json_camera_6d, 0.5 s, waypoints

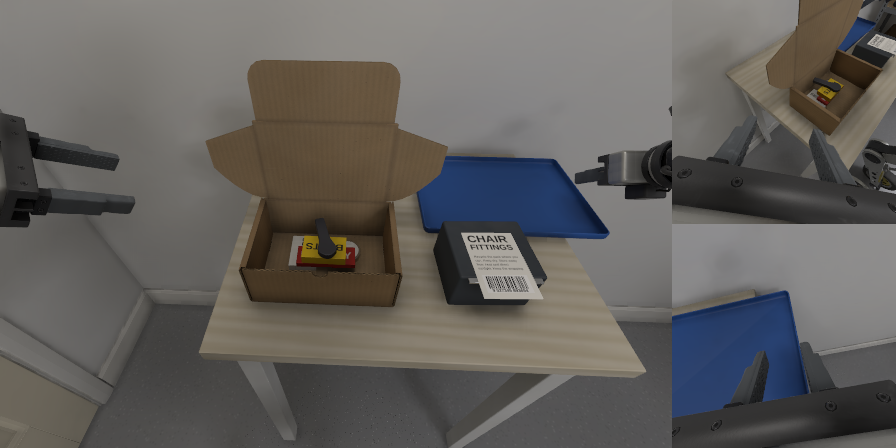R 475 -84 578, 2 -1 100, 100 2 -2, 39. L -261 -49 370, 58 4 81, 53 73 -42, 64. Base. Head 2 46. Camera 435, 0 -69 -72
{"right": {"position": [0.475, -0.084, 0.578], "rotation": [0.019, -1.000, -0.010, 1.000, 0.019, -0.020], "gripper": 0.039}, "left": {"position": [-0.261, -0.049, 0.370], "rotation": [0.615, -0.678, -0.403, 0.534, 0.734, -0.420], "gripper": 0.064}, "base": [0.000, 0.000, 0.000], "head": [0.039, 0.806]}

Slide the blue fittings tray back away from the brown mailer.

{"right": {"position": [0.499, -0.088, 0.587], "rotation": [0.029, -0.999, -0.030, 0.999, 0.030, -0.026], "gripper": 0.039}, "left": {"position": [-0.261, -0.050, 0.370], "rotation": [0.615, -0.678, -0.403, 0.534, 0.734, -0.420], "gripper": 0.064}, "base": [0.000, 0.000, 0.000], "head": [0.039, 0.806]}
